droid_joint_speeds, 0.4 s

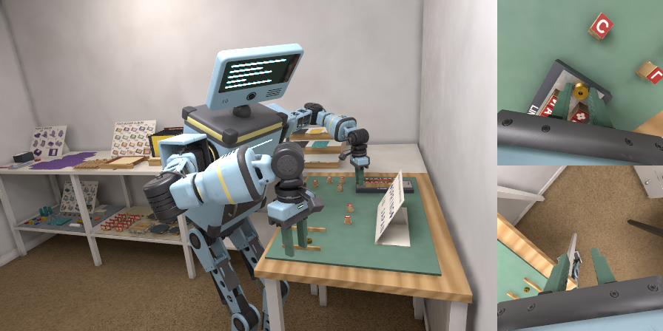R joints 114 54 -77 85 -90 104 39, 540 -373 217, 0 1 -100, -14 -99 -1, 36. L joints 82 97 -77 120 -95 73 68, 328 490 49, 1 -1 -100, -68 73 -1, 26. Torso joints 446. Base. Camera 941 -953 633, -64 71 -29, 76 64 -11

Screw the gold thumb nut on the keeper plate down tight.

[0.02, 0.00, 0.01, 0.00, 0.00, 0.01, 0.00, 0.67, 0.09, -0.01, -0.05, -0.01, 0.02, 0.05, 2.23, 0.76, -0.005, 0.000, 0.000, 0.000]
